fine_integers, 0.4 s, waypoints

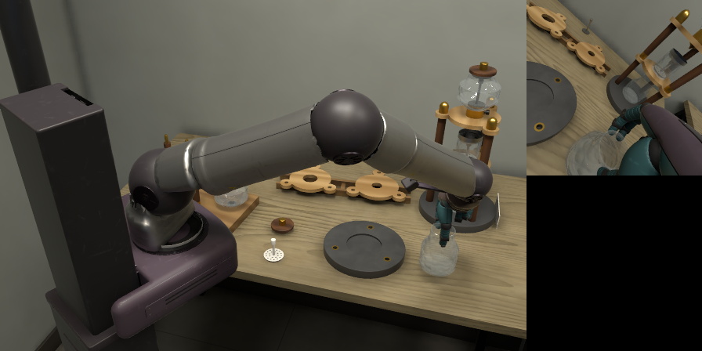R 570 -268 126, 0 0 -100, 84 54 0, 44, tips 15 18 125, 24 77 125, 6 77 125, -10 41 57, -22 41 52. Base. Camera -327 -701 848, 56 64 -52, 74 -68 -3
57044,-26756,12551,15017,27547,15,4425,1521,1762,12451,2364,7714,12525,610,7660,12514,-959,4077,5722,-2151,4068,5239,0,0,0

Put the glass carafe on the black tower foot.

56948,-26145,13499,15020,27546,12,2926,1623,3785,12043,2250,6612,12347,605,6561,12222,-1024,4338,5560,-2149,4159,5057,0,0,0
